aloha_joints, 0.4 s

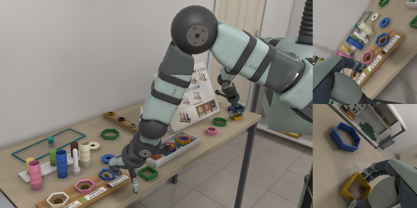R joints 83 69 14 60 40 -8 55, 156 -709 20, 1 0 -100, -75 -67 -1, 43, tips 13 12 104, 20 67 105, 5 67 105, -8 33 56. L joints 121 14 -3 109 -22 15 -46, 500 194 147, -1 -1 -100, -86 51 0, 81, tips 12 9 104, 20 -87 105, 5 -88 105, -8 -34 55. Torso joints 805. Base. Camera 279 875 681, 19 -91 -38, -97 -22 5
[2.108, 0.242, -0.053, 1.907, -0.384, 0.270, -0.799, 1.00, 0.012, 0.009, 0.104, 0.020, -0.087, 0.105, 0.005, -0.088, 0.105, -0.008, -0.034, 0.055, 1.445, 1.204, 0.242, 1.051, 0.706, -0.139, 0.962, 0.53, 0.013, 0.012, 0.104, 0.020, 0.067, 0.105, 0.005, 0.067, 0.105, -0.008, 0.033, 0.056, 0.805, 0.000, 0.000, 0.000]

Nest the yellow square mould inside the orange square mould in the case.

[2.109, 0.242, -0.053, 1.908, -0.384, 0.270, -0.799, 1.00, 0.013, 0.010, 0.104, 0.020, -0.088, 0.105, 0.005, -0.088, 0.105, -0.008, -0.034, 0.055, 1.446, 1.205, 0.242, 1.051, 0.706, -0.138, 0.962, 0.33, 0.013, 0.022, 0.103, 0.019, 0.063, 0.105, 0.005, 0.063, 0.105, -0.008, 0.034, 0.053, 0.805, 0.000, 0.000, 0.000]
